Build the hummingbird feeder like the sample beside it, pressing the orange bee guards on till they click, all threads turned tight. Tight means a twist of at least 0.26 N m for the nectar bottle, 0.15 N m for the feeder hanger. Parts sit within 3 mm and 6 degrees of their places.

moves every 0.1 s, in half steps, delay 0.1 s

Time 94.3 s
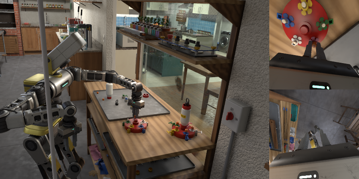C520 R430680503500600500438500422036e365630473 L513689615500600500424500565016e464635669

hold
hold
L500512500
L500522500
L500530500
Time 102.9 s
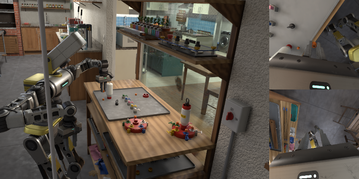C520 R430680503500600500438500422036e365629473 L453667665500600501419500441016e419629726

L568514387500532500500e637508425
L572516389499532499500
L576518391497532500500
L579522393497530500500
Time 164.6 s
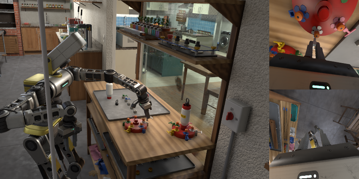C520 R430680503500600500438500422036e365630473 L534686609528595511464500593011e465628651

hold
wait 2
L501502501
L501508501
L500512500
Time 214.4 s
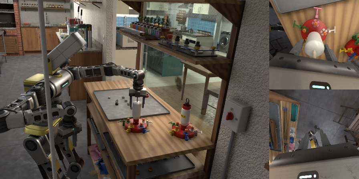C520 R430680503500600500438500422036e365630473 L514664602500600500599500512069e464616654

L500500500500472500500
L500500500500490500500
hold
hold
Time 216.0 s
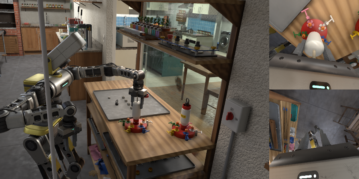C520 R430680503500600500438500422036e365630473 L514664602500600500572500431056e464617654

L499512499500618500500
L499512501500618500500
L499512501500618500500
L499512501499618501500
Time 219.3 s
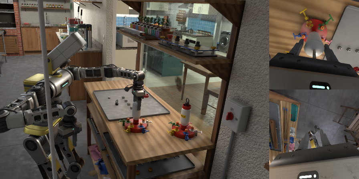C520 R430680503500600500438500422036e365630473 L514665602500600500450500587069e465620653

L500500500500386500500
L500500500500386500500
L500500500501388499500
L500500500501388499500
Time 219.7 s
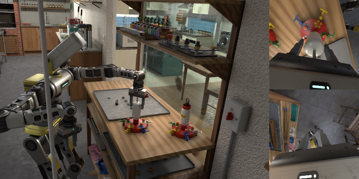C520 R430680503500600500438500422036e365630473 L514665602499600500402500521069e465619653

L500500500500386500500
L500500500500386500500
L500500500500392500500
L500500500500416500500
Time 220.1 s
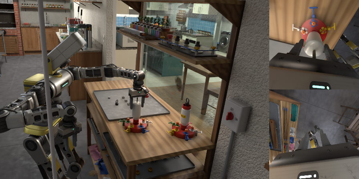C520 R430680503500600500438500422036e365630473 L514664602500600500419500442069e465619653

L500502500500442500480e499492501
L500502500500470500500
hold
L500498500
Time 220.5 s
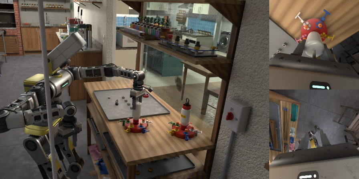C520 R430680503500600500438500422036e365630473 L514665602500600500445500417056e464618654

L500500500500508500500
L500504500500548500492
L500510500500590500500
L500510500500610500500
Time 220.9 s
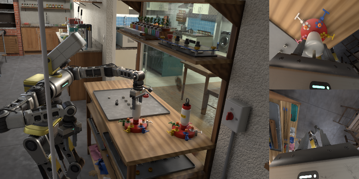C520 R430680503500600500438500422036e365630473 L514665602500600500427500432056e464619653

L500510500500614500500
L500510500500616500500
L501512501500616500500
L501516501499616501500
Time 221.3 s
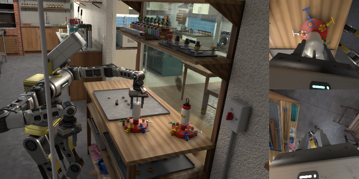C520 R430680503500600500438500422036e365630473 L514665602500600500400500497056e465619653

L501522501499614501500
L501528501499596501500
L501532501499576501500
L501532501499562501500
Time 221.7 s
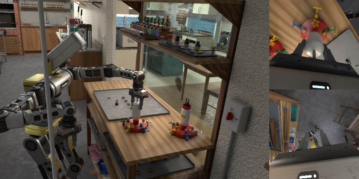C520 R430680503500600500438500422036e365630473 L514665602500600500428500569056e465619653

L501532501500552503500
L501532501500542503500
L501532501500534503500
L500532500500522503500
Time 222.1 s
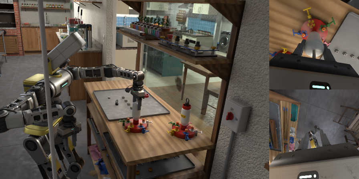C520 R430680503500600500438500422036e365630473 L514665602501600500458500591056e465620654

hold
hold
L500516500
L500502500500506503519
L500500500
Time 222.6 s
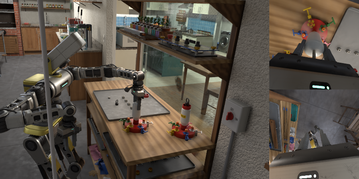C520 R430680503500600500438500422036e365630473 L514665602501600500465500594056e465620654

L499498501
hold
L500500500
hold
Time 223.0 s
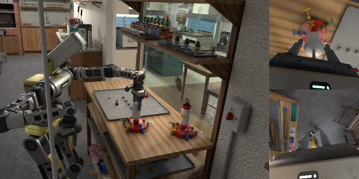C520 R430680503500600500438500422036e365630473 L514665602500600500467500594075e465620654

hold
hold
L500462500
L500420500501498499500
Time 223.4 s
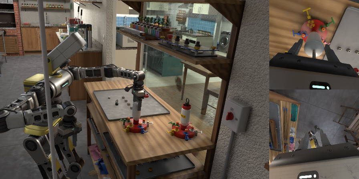C520 R430680503500600500438500422036e365630473 L514662602499600500467500594075e464618653

L500386503500494497500
L501378510500486497495
L507384537502472496500
L512402570502458493500
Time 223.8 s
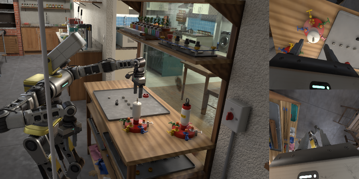C520 R430680503500600500438500422036e365630473 L515638605502600501456500590070e461606649

L518434603502448490500
L521464621501442489500
L522490629501436489500
L522506631499430487500
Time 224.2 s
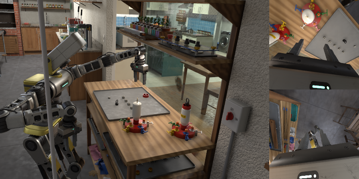C520 R430680503500600500438500422036e365630473 L519628629509600503423505564070e459601666

L521518627497428484500
L521524624494426484500
L521530619492426485500
L520532614491426484500
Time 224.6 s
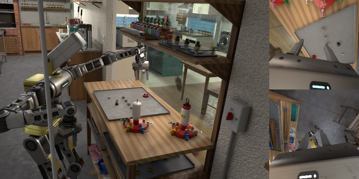C520 R430680503500600500438500422036e365630473 L523633656518598506402516515070e455606685

L519536610491428481500
L517538608488428481500
L517542606485428481500
L519544604485428481500
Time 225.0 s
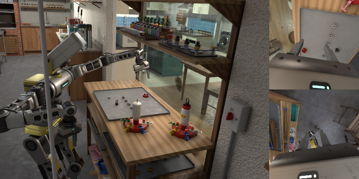C520 R430680503500600500438500422036e365630473 L527641679527596509412528461070e449612700

L520546606484428479500
L517550606481430479500
L519554607480432478500e468528539
L517556608479432476500e474524534
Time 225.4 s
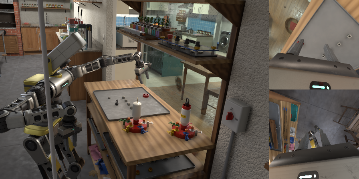C520 R430680503500600500438500422036e365630473 L532651702536593512449530420070e443618709

L517562608477432478500
L517568608477434478500
L519574607477440478500
L518580603476444479500
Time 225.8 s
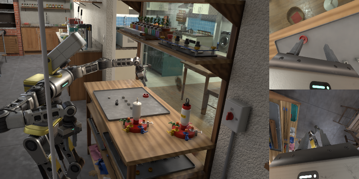C520 R430680503500600500438500422036e365630473 L535664723543589515492521403070e440623712

L515588594477450480500
L514592579481458482500
L510586553486470488500
L506570527492480491500
